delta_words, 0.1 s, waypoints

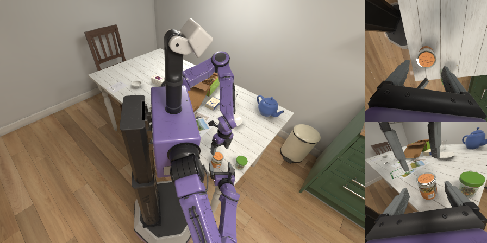R 232 876 563, -2 28 96, 100 -1 2, 91. L 231 821 630, 1 100 1, 87 -1 49, 81. Base. Camera 966, 3 70 71, 100 -4 0

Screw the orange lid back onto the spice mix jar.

R up 1 tipaway 0 L right 0 tipaway 0 B499500500
